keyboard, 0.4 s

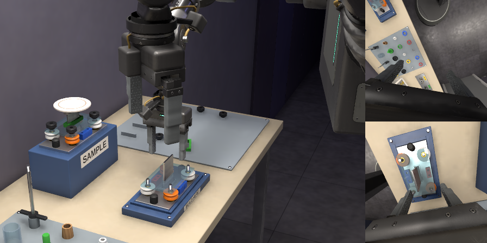R -30 625 1223, 0 100 0, -92 0 40, 71. L -40 329 747, 0 100 1, 49 0 -87, 110. Camera 728, 1 41 91, 100 -1 0

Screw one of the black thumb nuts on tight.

R> a10 f19 w95 q3 x28
